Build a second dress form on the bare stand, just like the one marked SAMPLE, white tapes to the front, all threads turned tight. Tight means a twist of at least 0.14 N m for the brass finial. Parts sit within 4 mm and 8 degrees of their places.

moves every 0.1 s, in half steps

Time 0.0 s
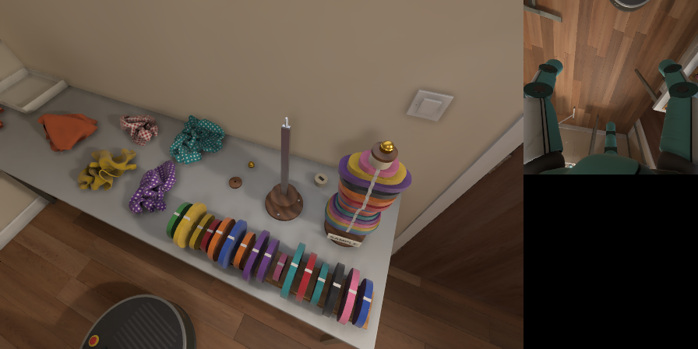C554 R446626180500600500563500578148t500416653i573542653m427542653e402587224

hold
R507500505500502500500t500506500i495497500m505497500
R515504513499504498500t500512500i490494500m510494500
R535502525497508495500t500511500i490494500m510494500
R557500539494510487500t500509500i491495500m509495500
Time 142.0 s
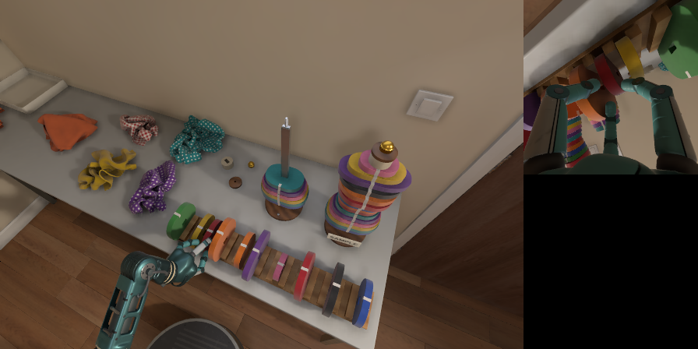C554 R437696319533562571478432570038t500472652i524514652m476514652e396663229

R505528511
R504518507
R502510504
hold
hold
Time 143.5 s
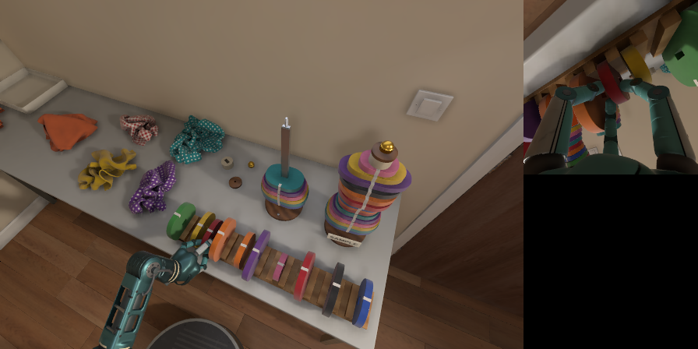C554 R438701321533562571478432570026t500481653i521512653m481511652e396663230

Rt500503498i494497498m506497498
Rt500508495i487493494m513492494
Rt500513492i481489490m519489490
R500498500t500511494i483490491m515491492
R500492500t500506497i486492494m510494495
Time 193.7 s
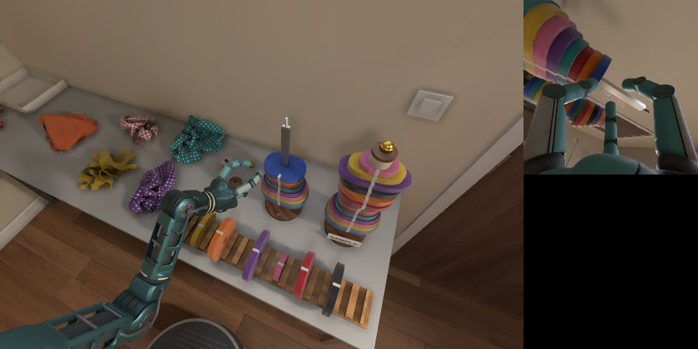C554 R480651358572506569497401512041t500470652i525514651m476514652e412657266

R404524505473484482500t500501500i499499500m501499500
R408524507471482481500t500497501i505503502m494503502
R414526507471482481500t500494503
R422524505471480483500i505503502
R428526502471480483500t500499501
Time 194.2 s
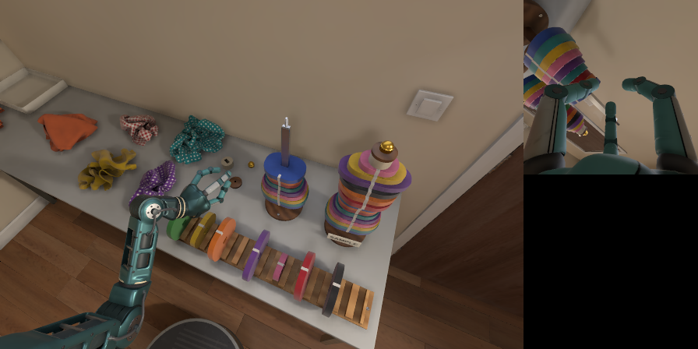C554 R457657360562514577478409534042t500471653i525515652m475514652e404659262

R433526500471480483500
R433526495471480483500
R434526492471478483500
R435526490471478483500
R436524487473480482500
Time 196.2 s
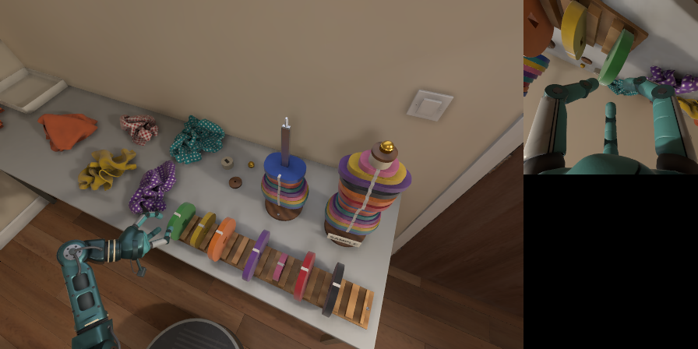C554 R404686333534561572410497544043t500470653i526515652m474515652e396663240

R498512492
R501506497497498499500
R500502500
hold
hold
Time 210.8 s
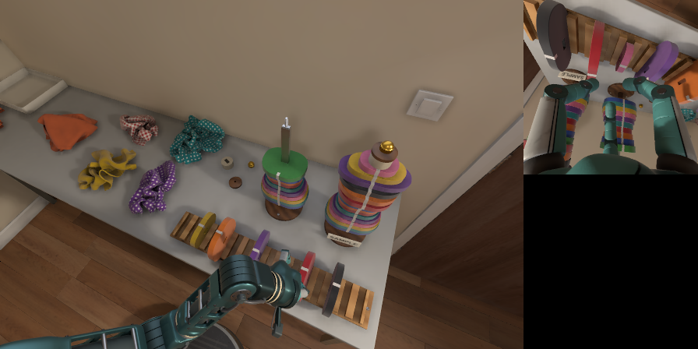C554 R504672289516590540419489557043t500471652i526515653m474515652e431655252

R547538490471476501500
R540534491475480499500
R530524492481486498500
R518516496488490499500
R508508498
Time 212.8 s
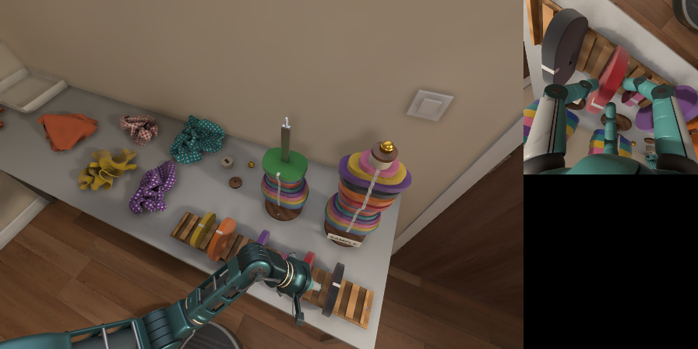C554 R512689291520596518410511543043t500471652i526515653m474515652e430654255

R500500500
hold
Rt500503500i497498500m502499500
Rt500505500i495497500m504498500
Rt500505500
Rt500505500i495497500m504498500
Rt500505500i495497500m504498500
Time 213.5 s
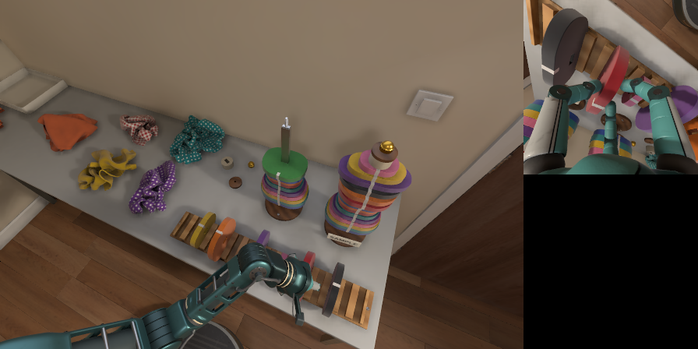C554 R512689291520596518410511543033t500476653i521512653m478513652e430654255

Rt500501500i495497500m504498500
Rt500499500i499499500m504497500
Rm505497500
Ri500500499m505497500
Rm505497499
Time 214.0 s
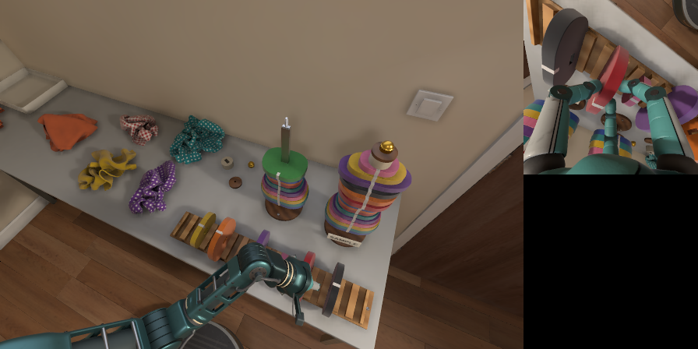C554 R512689291520596518410511543028t500475653i519511653m482510653e430654255

Rm506497499
Rm506497499
hold
Rm506497499
Rm506497499
Rt500505498i496498498m506497497
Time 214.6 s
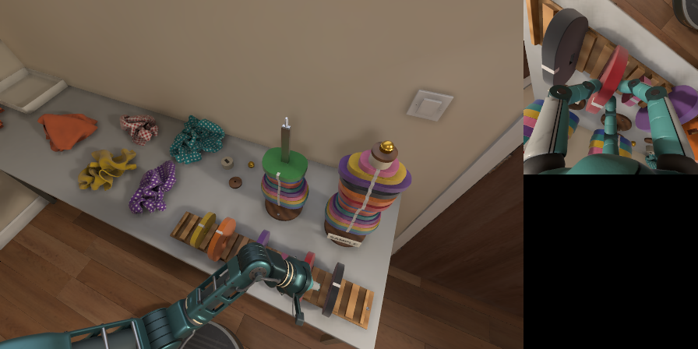C554 R512689291520596518410511543025t500474653i518511652m487508654e430654255

Rt500511496i489493495m512493493
Rt500517493i483490491m518489488
R500498500t500517493i485491491m519489487
R500492500t500517493i488493494
R500482500t500516493i489494494
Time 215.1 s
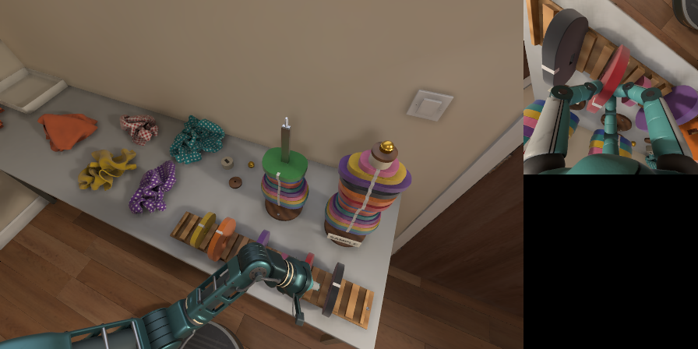C554 R512689291520596518410511543012t500478652i509505648m491505651e430654256

R500468500
R501456502503500501500
R498448501508504503500
R497444499513506505500
R495446498523510506500
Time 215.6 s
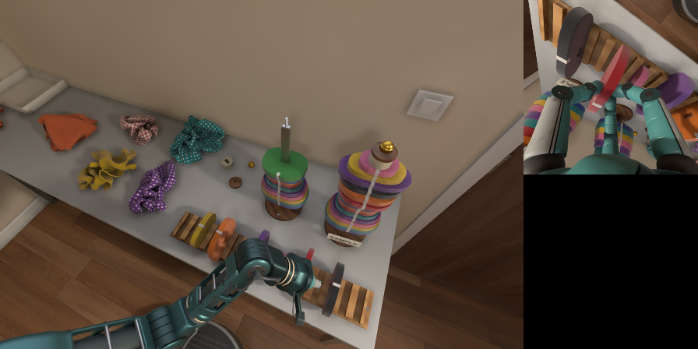C554 R512679291520596521411508545011t500478652i508505648m492505651e433653256

R494450496529512510500
R494454496534514510500
R493454499534514510500
R493454508536514509500
R494452519535514507500
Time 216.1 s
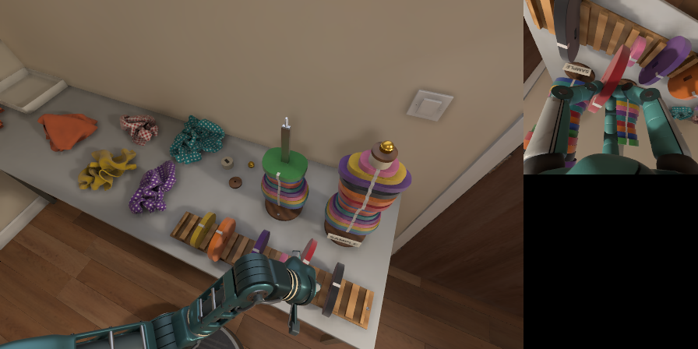C554 R510667291516588544417488554010t500478652i508505648m492505651e437652253

R495450536535516503500
R495446549534518501500
R495446558536518500500
R494444561536518500500
R493444559534518501500
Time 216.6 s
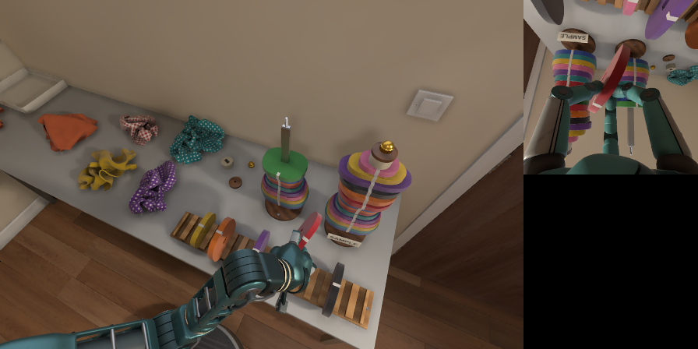C554 R509651304524569568427467560010t500478652i508505648m492505651e438651255

R492440555535516503500
R491440554535516503500
R489440550536516505500
R486440549537516507500
R486440545537516507500
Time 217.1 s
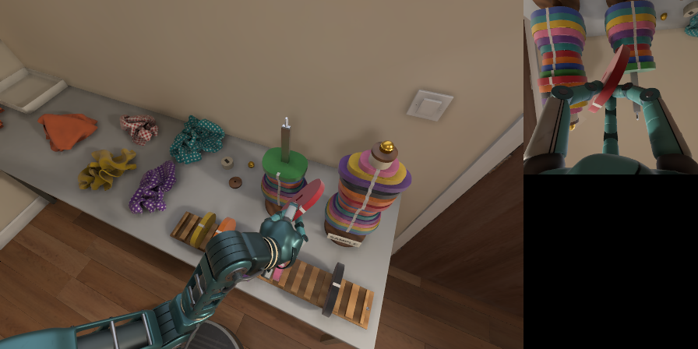C554 R507637317533549581436448557010t500478652i508505648m492505651e439649260

R485440541535514507500
R483442537536514509500
R482442536536514509500
R479442535535514512500
R479442530535512512500
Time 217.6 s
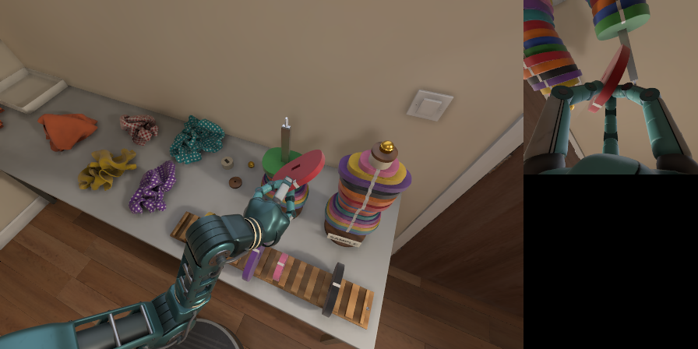C554 R503620328542523588449426544010t500478652i508505648m492505651e438648264

R478444528536512514500
R477446525534510515500
R477448522534510515500
R477450520535510516500i492495495m515490490
R476454519533510517500
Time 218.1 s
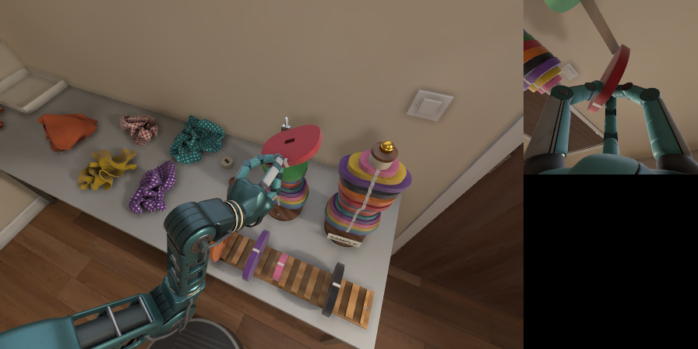C554 R497606335550502587464410523010t500478652i508505648m492505651e438646269

R477458522530510521500
R482466531527512523500
R486478549521514525500i492495495m514490490
R493492563516514528500
R500502572511514528500i492494495m514490490
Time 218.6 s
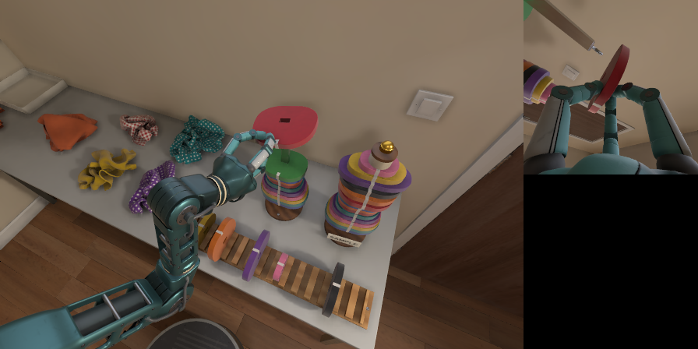C554 R494598343559495581483402506010t500478652i508505648m492505651e436642278

R502506568508512525500m514490490
R501506553505508520500i492494495m514490490
R501502533504506513500i492494495m514490490
R501500515i492494495m514490490
Ri492494495m514490490
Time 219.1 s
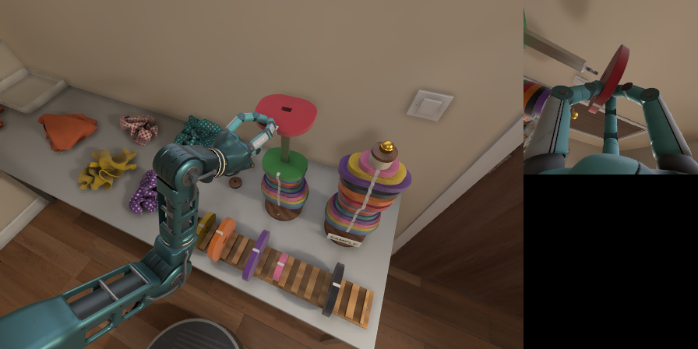C554 R494600356566501575501400501010t500478652i508505648m492505651e435637285

Ri492494495m514490490
R500500500500500500500i492494495m514490490
R500500500i492494495m514490490
Ri492494495m514490490
Ri492494495m514490490
Ri492494494m514490490
Ri492494494m514490490
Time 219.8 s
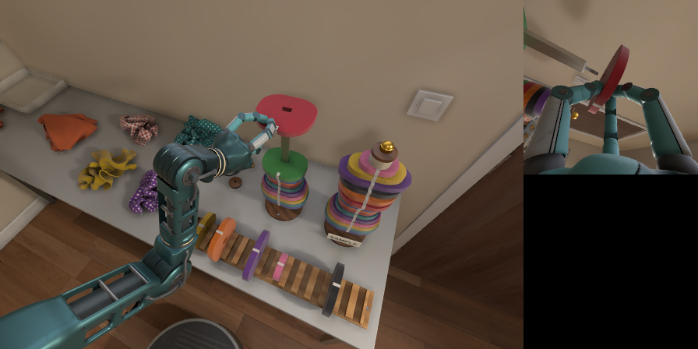C554 R494600357566502575501400501010t500478652i508505648m492505651e435637286

R500502500498500501500i492494494m514490490
R500508500497502504500i492494495m514490490
R501518502497502504500i492494495m514490490
R499528503i492494495m514490490
R498536501499500503500i492494495m514490490
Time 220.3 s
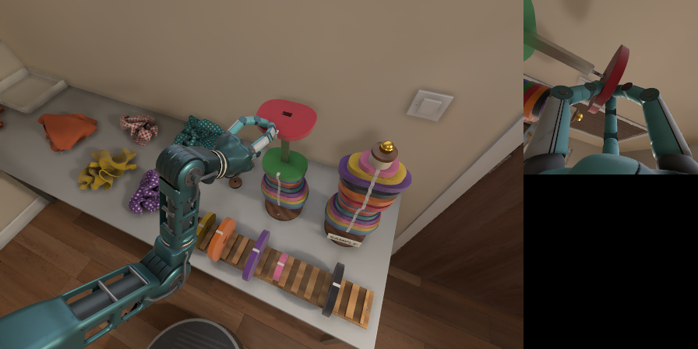C554 R494604357567504574503400503010t500478652i508505648m492505651e435638285

R499538498i492494495m514490490
R499538498i492494495m514489490
R500536500i492494495m514489490
R500528500i492494494m514489490
R500518500i492494494m514489490
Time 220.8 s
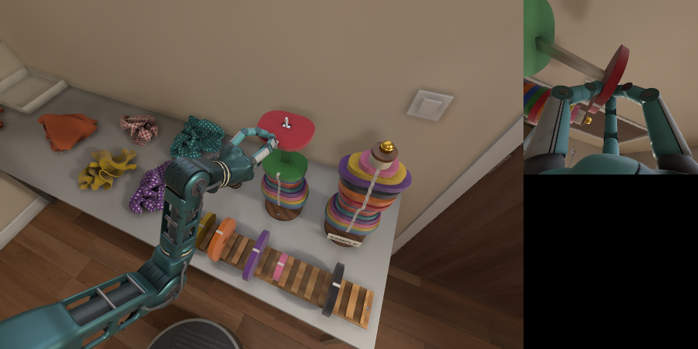C554 R494613357567505574504400503010t500478652i508505648m492505651e432643281

Ri492494494m514489490
Ri493494495m514489490
Ri493494495m514489490
Ri493494495m514489490
Rt500512495i494495496m510492493
Rt500504499i498498499m504497498
Rt500499500i501500500m499500500
Rt500499500i501501500
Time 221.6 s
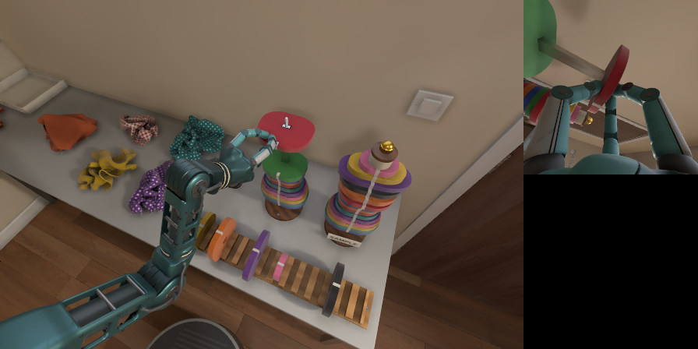C554 R494613357567505574504400503012t500477653i508505649m492505651e431643280

Rt500499499i502501499m499501499
Rt500499499i502501499m498501499
Rt500496499i507504501m493504500
Rt500489500i517510504m481511501
Rt500488500i519511504
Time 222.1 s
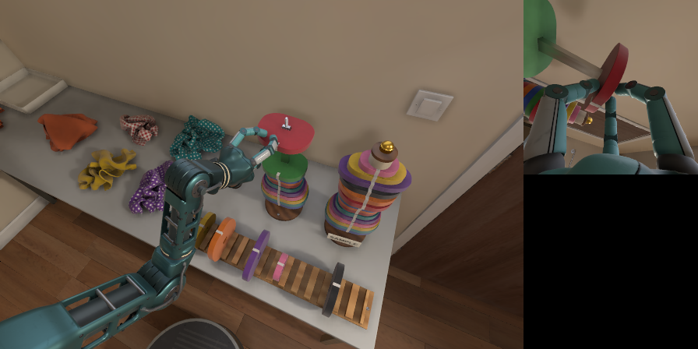C554 R494613357567505574504400503029t500470652i516509649m484509651e431643280

Rt500493500i512507503m488507501
R500502500t500499500
R500506500
R500514500
R500532500
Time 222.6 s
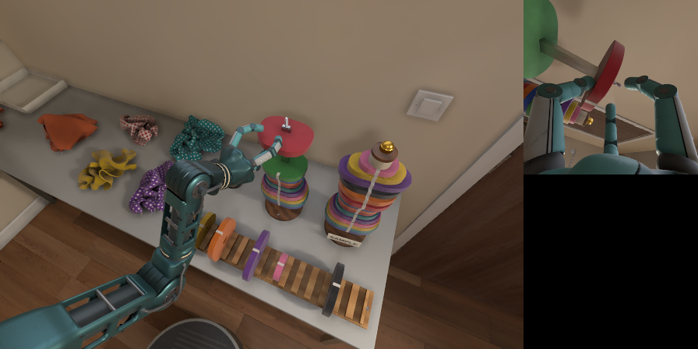C554 R494614357567505574504400503051t500463652i528516652m472516652e431644280

R500552500
R499576498
R497588499
R493586495
R488572490
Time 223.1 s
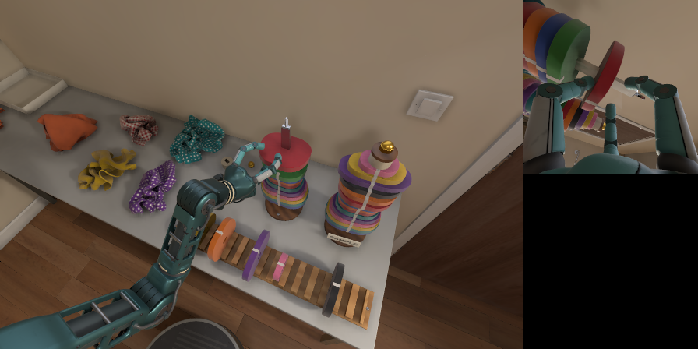C554 R494631357567505574504400503051t500463652i528516652m472516652e424651271

R481546480
R476522474
R479506475
R484502481
R491500491t500501500
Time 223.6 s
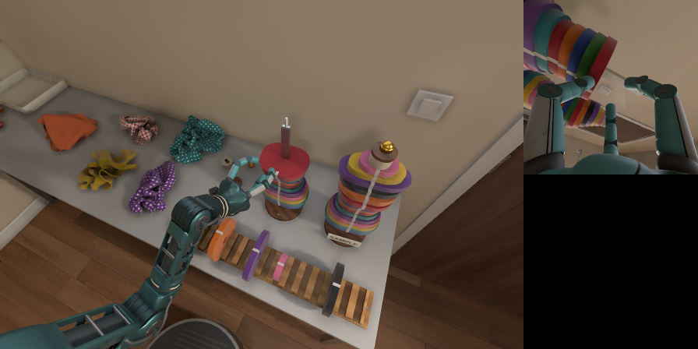C554 R489639351567505574504400503051t500463652i528516652m472516652e419656265

Rt500503500
Rt500504500
hold
Rt500502500i498499500m502499500
R496502500496498497500t500502499i497498499
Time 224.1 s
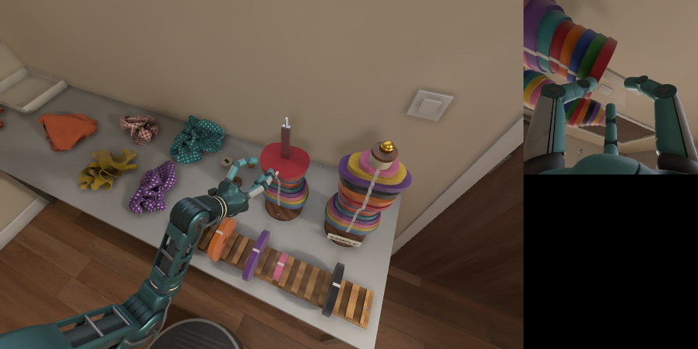C554 R489639351567505574504400503047t500467652i527516652m473516652e419656264

R488508499492496493500t500509497i488493496m512493496
R479516497486490489500t500501500i498499500m501499500
R470524497481486485500t500508498i491495497m509495497
R462530496477484480500t500498502i505503502m495503502
R457534494474482479500
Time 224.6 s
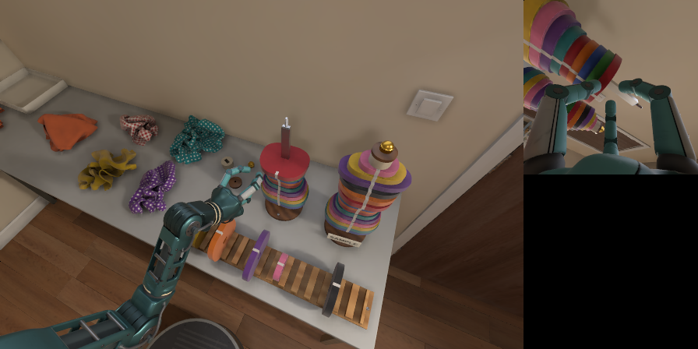C554 R481645350559509580490402518034t500473651i521512651m478513651e415658261

R456532493472482480500t500496502
R456534493470482479500
R457536490470480479500
R458536487472480480500
R459536485472480480500
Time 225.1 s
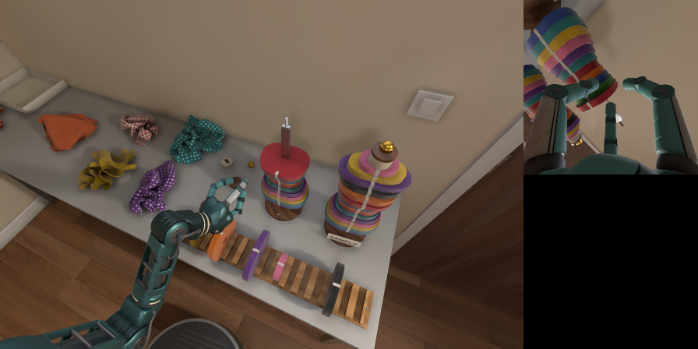C554 R470654348548520586469413538043t500471653i526515652m474515652e409660256

R460536482471480481500
R461536479471480481500
R463536478471480481500
R464534477471480481500
R465534475471480481500
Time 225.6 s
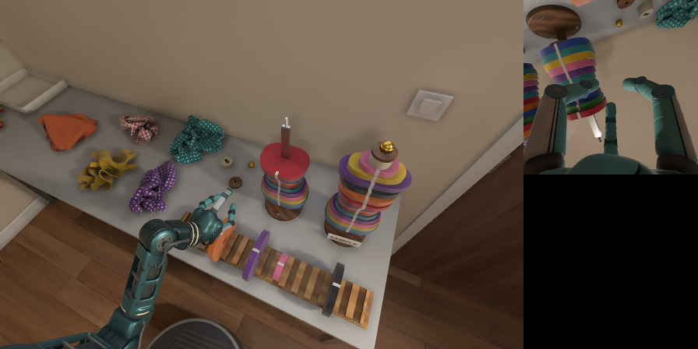C554 R460664342537536586447432551043t500471653i526515652m474515652e405662250

R465534470471480483500
R466536468470480484500
R468534467470482484500
R470532466469482482500
R473532462469480482500
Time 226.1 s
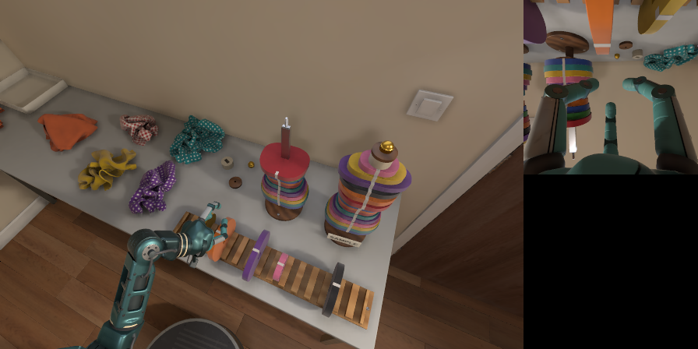C554 R451673333530554579429457556043t500471653i526515652m474515652e401663243

R474530461470480484500
R475528459470482484500
R477526458468482485500
R480524454468482485500
R482524453468482485500
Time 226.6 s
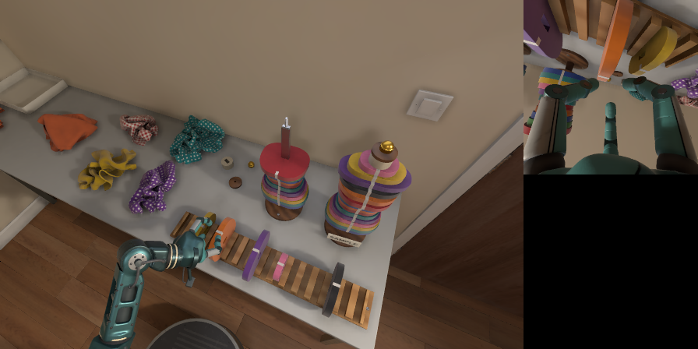C554 R445680322526570566416483551043t500471653i526515652m474515652e398663236

R485522456471482485500
R487518460474484488500
R491512469482490491500
R495508480488494495500
R496504493494496496500
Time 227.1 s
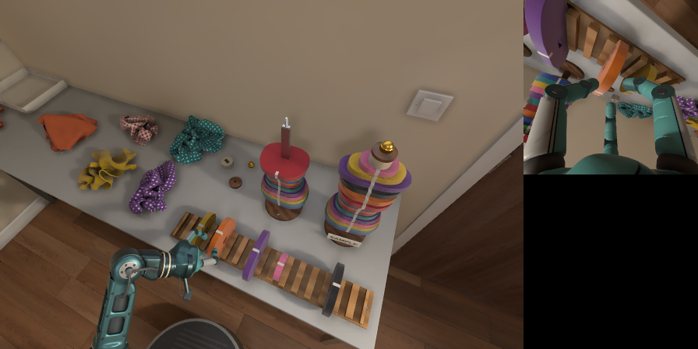C554 R443684314526579556410499544043t500471653i526515652m474515652e396663230

hold
R500500500
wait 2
R501504502
R503510505
R504518509
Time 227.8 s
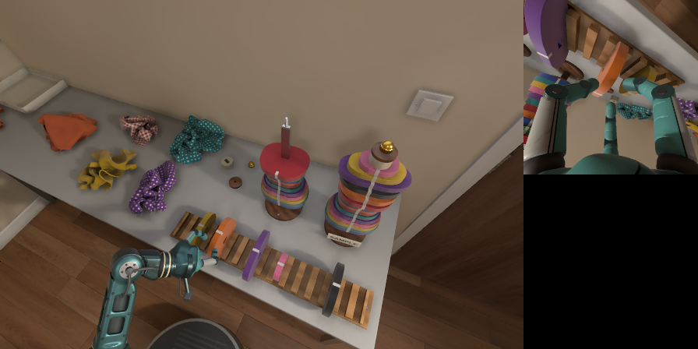C554 R443685314526579555410500543043t500471653i526515652m474515652e396663230

R505526511501502502500
R506528513
R506528513
R504520509
R503514505
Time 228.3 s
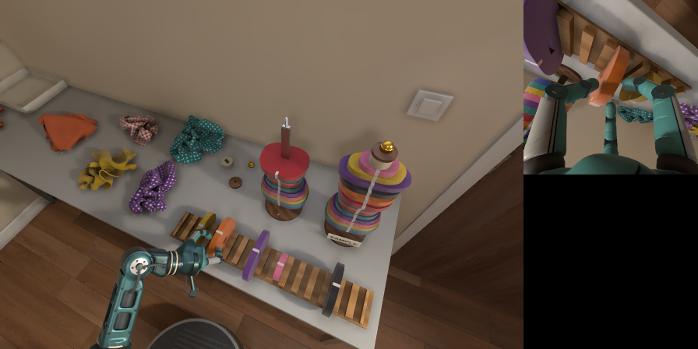C554 R444691317526579556410499544043t500471653i526515652m474515652e397663231

hold
hold
hold
Rt500505500i496498500m504498500
hold
Rt500506500i496498500
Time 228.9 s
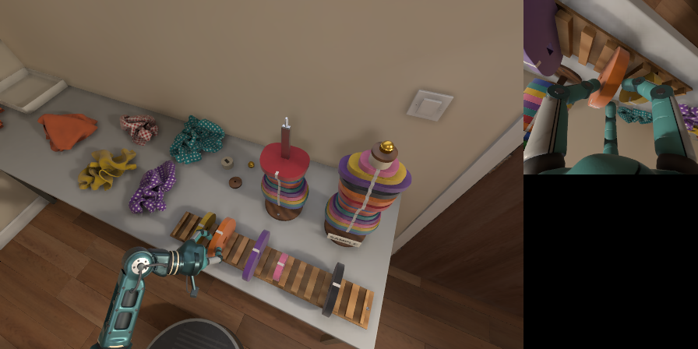C554 R445692317526579556410499544039t500473653i524514652m475514652e397663231

Rt500505500i496498500m504498500
Rt500505500i496498500m504498500
Rt500503500i496498500m504498500
Rt500500499i499500500m504497500
Rt500500499m505497500
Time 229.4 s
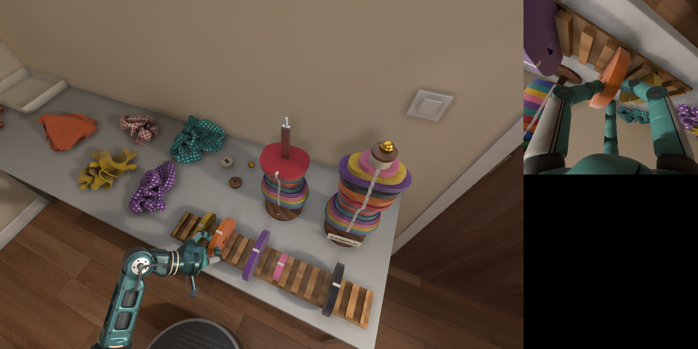C554 R445692317526579556410499544029t500477653i520512653m480511653e397663231

Rm505497499
Ri499499499m501499499
Rt500507497i492495496m507496496
Rt500513495i485491493m514492493
Rt500517492i482489490m519489489
Rt500516493i485491492m517490490
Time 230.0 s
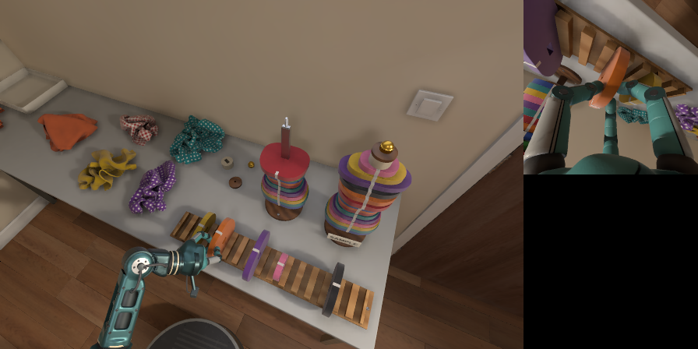C554 R445692317526579556410499544019t500479652i514508650m486508651e397663231

R501496502t500516493i488493494m514491492
R501488502m512492493
R500474500m512492493
R500458500503500501500i490493494m512492493
R500444504505502502500i490493494m511491493
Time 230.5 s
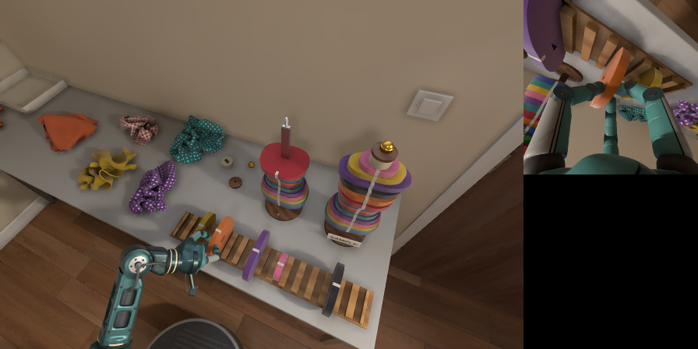C554 R445689317526579556410499544016t500481651i513507650m487507650e397663232

R501436506513506505500i490493494m511491493
R501430511521510507500i491493494m511491493
R502430513529514508500i491492494m511491493
R503428516531516509500i491492495m511491494
R505430520534516510500t500515493i491492495m510490494
